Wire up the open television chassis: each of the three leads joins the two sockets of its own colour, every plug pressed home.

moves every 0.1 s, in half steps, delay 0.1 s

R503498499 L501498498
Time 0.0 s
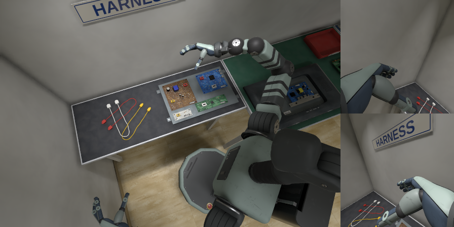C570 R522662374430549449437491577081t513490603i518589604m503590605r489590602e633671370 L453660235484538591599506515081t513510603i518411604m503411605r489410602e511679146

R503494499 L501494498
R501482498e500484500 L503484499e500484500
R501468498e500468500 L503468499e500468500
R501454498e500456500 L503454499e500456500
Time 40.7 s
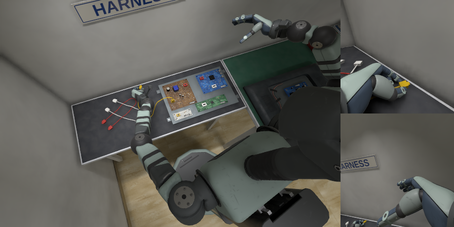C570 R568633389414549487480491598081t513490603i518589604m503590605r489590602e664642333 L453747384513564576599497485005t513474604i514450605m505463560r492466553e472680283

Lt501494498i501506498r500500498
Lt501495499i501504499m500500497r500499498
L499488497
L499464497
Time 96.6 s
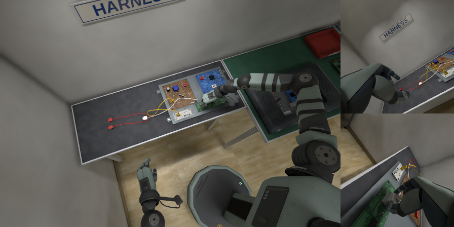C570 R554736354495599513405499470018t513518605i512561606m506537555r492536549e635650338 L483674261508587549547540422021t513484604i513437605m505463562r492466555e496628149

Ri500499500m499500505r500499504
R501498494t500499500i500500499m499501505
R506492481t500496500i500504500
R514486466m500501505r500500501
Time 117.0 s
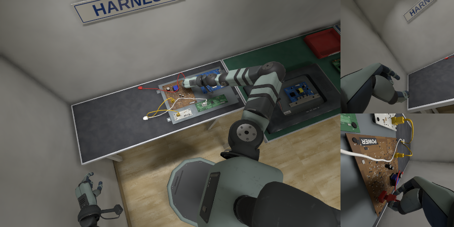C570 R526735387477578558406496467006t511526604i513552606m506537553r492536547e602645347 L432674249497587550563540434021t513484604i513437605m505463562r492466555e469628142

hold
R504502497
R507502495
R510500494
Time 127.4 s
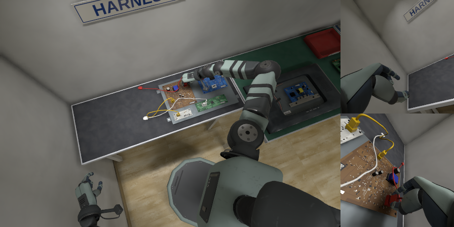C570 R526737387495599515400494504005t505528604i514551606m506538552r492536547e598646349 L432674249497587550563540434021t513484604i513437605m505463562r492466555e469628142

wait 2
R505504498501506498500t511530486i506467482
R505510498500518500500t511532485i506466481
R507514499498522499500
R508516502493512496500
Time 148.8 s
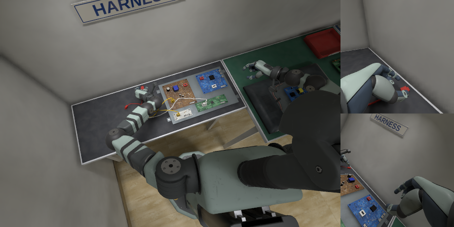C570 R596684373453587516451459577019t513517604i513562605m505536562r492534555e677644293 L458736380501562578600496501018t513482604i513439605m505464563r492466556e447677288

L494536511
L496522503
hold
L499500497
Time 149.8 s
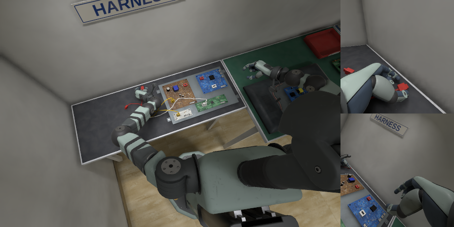C570 R596684373453587516451459577019t513517604i513562605m505536562r492534555e677645293 L457743383500562579600497502018t513482604i513439605m505464563r492466556e451680291

L499510497
L501510498
L499510497
L501508498
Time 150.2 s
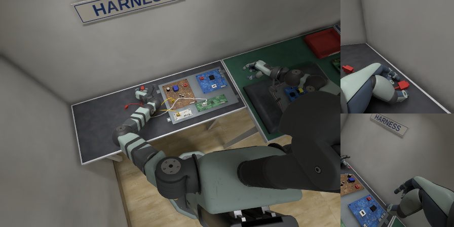C570 R596684373453587516451459577019t513517604i513562605m505536562r492534555e677645293 L457746383501561579600496502018t513482604i513439605m505464563r492466556e452680291

L501498498i500500501
L499498497
Lr500500499
hold
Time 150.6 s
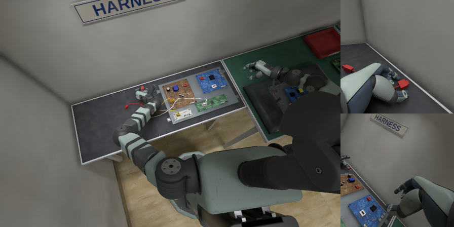C570 R596684372453587516451459577019t513517604i513562605m505536562r492534555e677645293 L457746383501562579600496502018t513482604i513439605m505464563r492466556e452680291

Li499499500
hold
hold
hold
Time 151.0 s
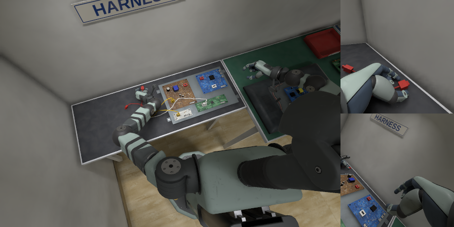C570 R596684372453587516451459577019t513517604i513562605m505536562r492534555e677645293 L457746383501561579600496502018t513482604i513440606m505464563r492466555e452680291

L499502497t500498500i500502500
Lt500495500i500506500
hold
Lt500495500i500506500
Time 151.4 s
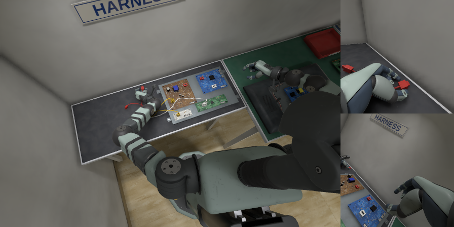C570 R596684372453587516451459577019t513517604i513562605m505536562r492534555e677645293 L456746383501561579600496502015t513479604i513441606m505464563r492466555e452680291

Lt500496500i500508499
Lt500496500i500508499
Lt500496500i500507499
Lt500497499i500505499m500500499
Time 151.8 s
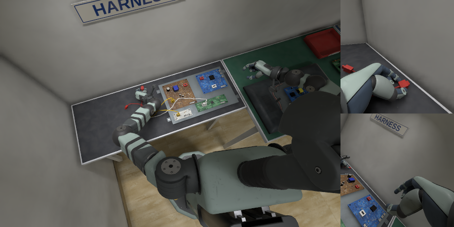C570 R596684372453587516451459577019t513517604i513562605m505536562r492534555e677645293 L456746383501561579600496502009t513476605i513446606m505464563r492466555e452680291

Lt500492498i501510497m500500498r500500499
Lt501487496i502515495m500500497r500500497
Lt501487496
Lm500500497
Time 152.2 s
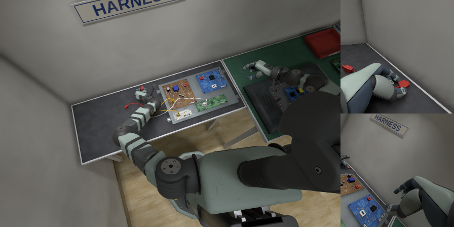C570 R596684372453587516451459577019t513517604i513562605m505536562r492534555e677645293 L456746383501561579600496502007t512475604i513448606m505463561r492466553e452680291

Lr500500498
Lm500500497r500500498
Lr500500498
L503498499
L503476499m500500497r500500498
L501450498500502500500
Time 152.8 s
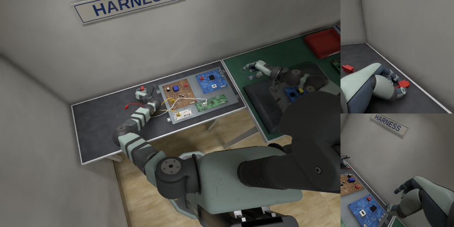C570 R596684372453587516451459577019t513517604i513562605m505536562r492534555e677645293 L456746383501561579600496502006t513474604i513448606m505463557r492466550e452680291

L501420498499502502500t501491498i502511497r500499498
L505406498498506504500t500494499i501507498m500499498
L515400501493516508500m500499500r500498500
L525406504489526512500t501493498m500500501r500499501
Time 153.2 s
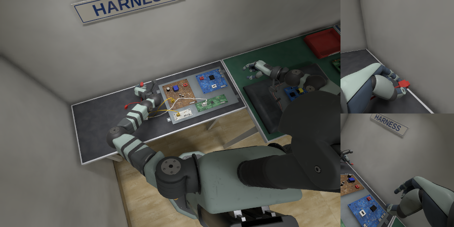C570 R596684373453587516451459577019t513517604i513562605m505536562r492534555e677645293 L457734383502562578600497500007t512475604i513448606m505463555r492466548e447675288

L531422506485532515500
L534440505485532515500e495494497
L534456505487532516500
L534470505489532517500
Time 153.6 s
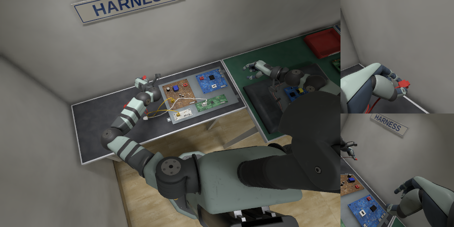C570 R596684373453587516451459577019t513517604i513562605m505536562r492534555e677645293 L464715384511570571597506478007t513475604i513448606m506463555r492465549e443672286

L532482504488534518500
L533490502488534518500
L535494503490532518500
L535496503492532519500
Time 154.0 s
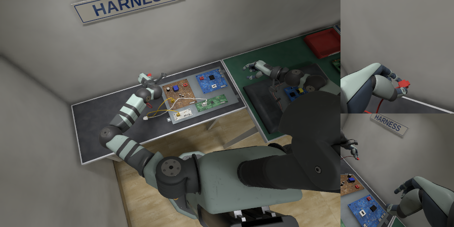C570 R596684373453587516451459577019t513517604i513562605m505536562r492534555e677645293 L470712385517577561589514458007t513475604i513448606m506463555r492465549e443668288

L535498503492532519500
L533498502491532520500
L533498502493532521500
L533496502494532519500e504494509
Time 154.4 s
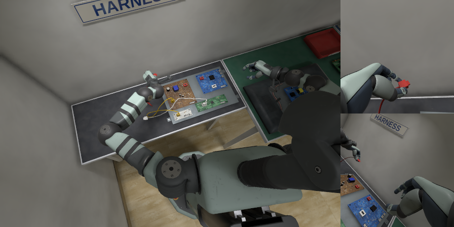C570 R596684373453587516450459577019t513517604i513562605m505536562r492534555e677645293 L478712385519584550572523435007t513475604i513448606m506463555r492465549e443665290

L531496501494532519500
L531498501495532522500
L531498501495532522500
L533498502496532520500
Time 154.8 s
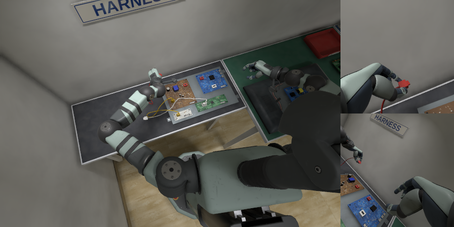C570 R596684373453587516451459577019t513517604i513562605m505536562r492534555e677645293 L485711386517589542551529419007t513475604i513448606m506463555r492465549e444663292

L532498499497532521500
L532498499499532522500
L532498499499532522500
L531496501499530522500e508496514
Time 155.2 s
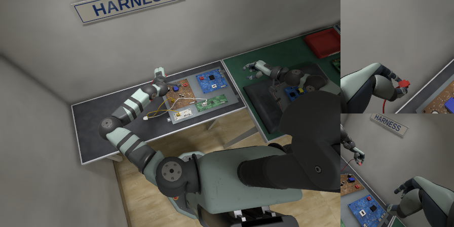C570 R596684373453587516451459577019t513517604i513562605m505536562r492534555e677645293 L492712386511592536525533409007t513475604i513448606m506463555r492465549e445660294

L530498498499530522500e511500513
L530500498499532522500
L530498498502532522500
L530498498502530522500
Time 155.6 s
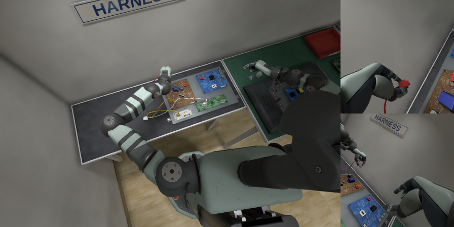C570 R596684373453587516451459577019t513517604i513562605m505536562r492534555e677644293 L499712387504594534498534406007t513475604i513448606m506463555r492465549e446659297

L533498498502530522500
L530498498501532523500
L530498498504532523500
L530500496504530523500
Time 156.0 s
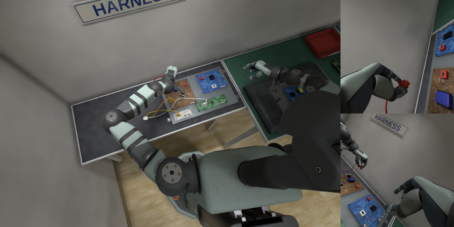C570 R596684373453587516451459577019t513517604i513562605m505536562r492534555e677644293 L505711387496594535472532410007t513475604i513448606m506463555r492465549e448657300

L530502496504530523500
L529502497505530523500
L529506497505532523500e515500515
L529508497506532522500
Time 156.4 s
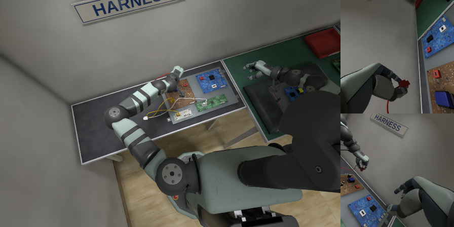C570 R596684373453587516451459577019t513517604i513562605m505536562r492534555e677644293 L511712387489591539447528420007t513475604i513448606m506463555r492465549e451655303

L530512496506530522500
L527514496506530522500
L527516496506530522500
L527518496508532523500
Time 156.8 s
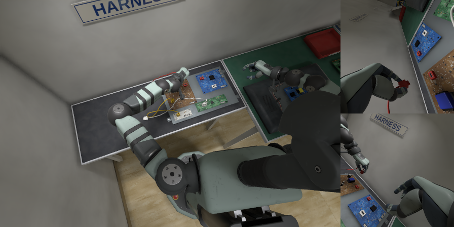C570 R596684373453587516451459577019t513517604i513562605m505536562r492534555e677645293 L517714387484588545429522433007t513475604i513448606m506463555r492465549e454654306

L529522497508532523500
L527524496509530521500
L528528495509530521500e522512514
L525530496508528518500e524512515
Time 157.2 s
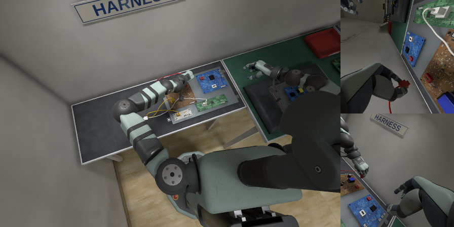C570 R596684373453587516451459577019t513517604i513562605m505536562r492534555e677645293 L523719387482582555411510455007t513475604i513448606m506463555r492465549e458654309

L516520495505518512500e517506511
Le505504503
hold
hold
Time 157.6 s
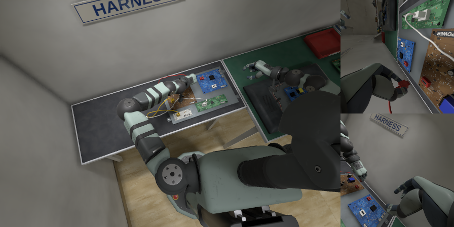C570 R596684373453587516451459577019t513517604i513562605m505536562r492534555e677645293 L527723387482578560405503468007t513475604i513448606m506463555r492465549e461656311

hold
L498498499
hold
Lt499493498m500500501
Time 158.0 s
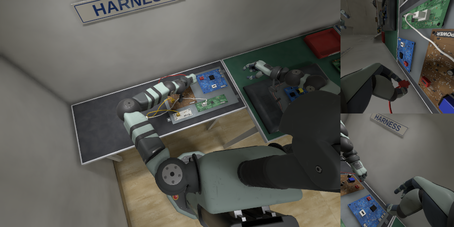C570 R596684373453587516451459577019t513517604i513562605m505536562r492534555e677644293 L527723387482578560405503468007t513475604i513448606m506463555r492465549e461656311

L496504498
L494516503499500502500
L492526507
L492530507501502503500
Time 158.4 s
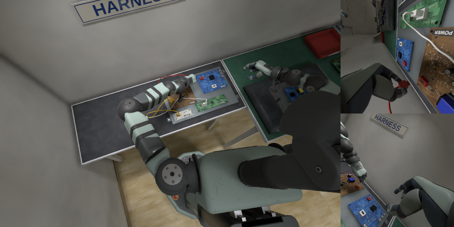C570 R596684372453587516451459577019t513517604i513562605m505536562r492534555e677644293 L527725387482578560405503468007t512475604i513448606m506463556r492465549e461656311

L494532503
L495532502
L496524500
L496514498
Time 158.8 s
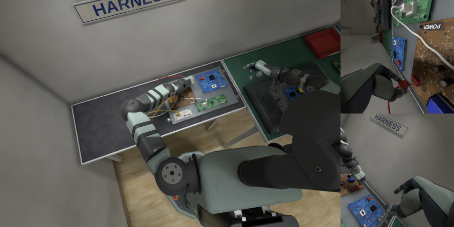C570 R596684373453587516451459577019t513517604i513562605m505536562r492534555e677644293 L525732389481578560405501469007t512475604i513448606m506463556r492465549e463659312

hold
L499498497
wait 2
Lt501493499
hold
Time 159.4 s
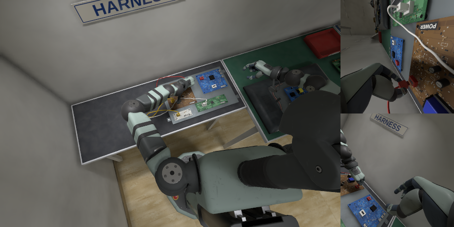C570 R596684373453587516451459577019t513517604i513562605m505536562r492534555e677644293 L525733389481578560405502469007t512475604i513448606m506463556r492465549e464660312

hold
L496498498
hold
hold
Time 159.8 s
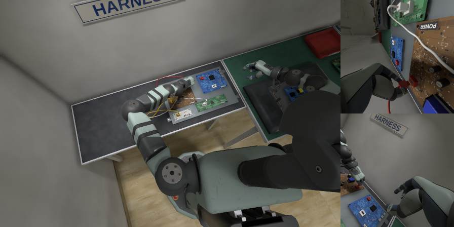C570 R596684373453587516451459577019t513517604i513562605m505536562r492534555e677644293 L525733389481578560405502469007t512475605i513448606m506463556r492465549e464660312

hold
L499500497t501491498i501508498
L500506496m500500499
L503512495i501509498
L502510496r500500499
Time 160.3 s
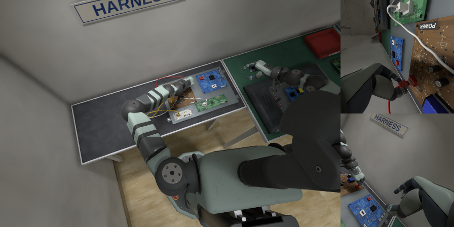C570 R596684373453587516451459577019t513517604i513562605m505536562r492534555e677644293 L525734389481577560405502469007t512475605i513448606m506463556r492465549e464661312

L499506497m500500499
Lt502490497i502511496
Lt502489497i502513496m500499499
Lt502487496i502514495m500499499r500499499
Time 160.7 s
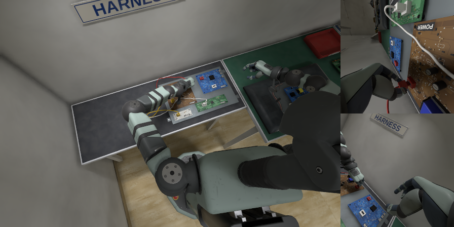C570 R596684372453587516451459577019t513517604i513562605m505536562r492534555e677644293 L525735389481577561405502469007t512475605i513448606m506463555r492465548e464661312

Lt503486496i503515495
Lt503484495i503516494m500500499
Li503517494
hold
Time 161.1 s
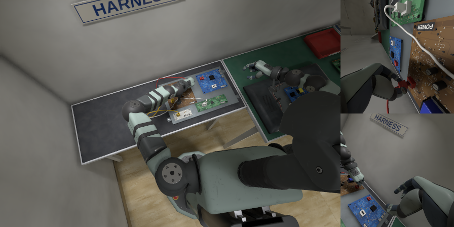C570 R596684372453587516451459577019t513517604i513562605m505536562r492534555e677644293 L525735389482577561405502469007t512474605i513448606m506462554r492464547e464661312

hold
L497502496
L496502491
L495502488
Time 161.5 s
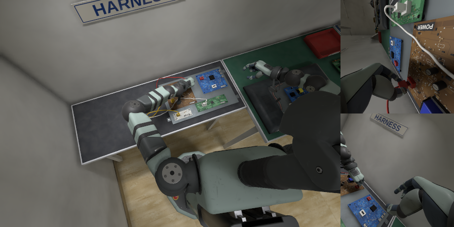C570 R596684372453587516451459577019t513517604i513562605m505536562r492534555e677644293 L525735389482577561405502469007t512474605i513448606m506462553r492464547e464661312

L497500489
L496500491
Lt503486496i502515495
L496502498t503484495i502516494
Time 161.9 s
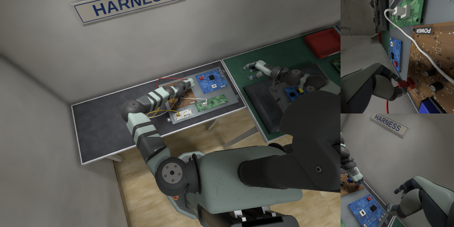C570 R596684373453587516451459577019t513517604i513562605m505536562r492534555e677644293 L525735387482577561405502469007t512474605i513448606m506462553r492464547e463661311

L498502499i503517494
L500502500
L498500499
hold
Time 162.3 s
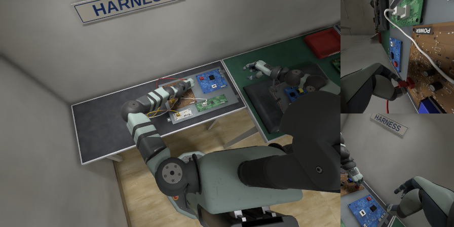C570 R596684372453587516451459577019t513517604i513562605m505536562r492534555e677644293 L525735387482577561405502469007t513474605i513448606m506462553r492464547e463661312

hold
hold
Lt502486496i502515495
Lt502487496i502513496
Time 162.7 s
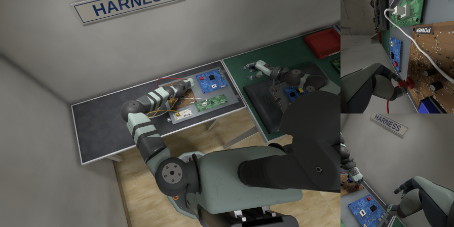C570 R596684373453587516451459577019t513517604i513562605m505536562r492534555e677644293 L525735387481577560405502469007t513474605i513448606m506462553r492464547e463661312

L498500499494500499500t502488496i502512496
L497500501481498494500t502489497i502511496
L497498505471498491500t502490497
L497498505466498488500i502511497
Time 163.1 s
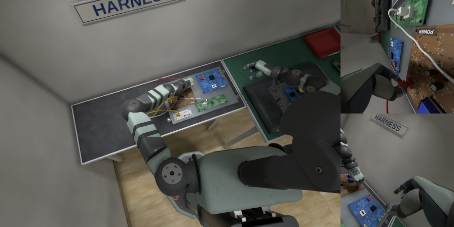C570 R596684372453587516451459577019t513517604i513562605m505536562r492534555e677644293 L525735387483583553405501468007t513474604i513448606m506462553r492464547e464660312

L497500505466498488500t502492498i501509498
L496500503465498490500t502493498i501508498
L496500503465498490500t502492498i501509497m500500501r500501501
L496500503466498488500i502510497
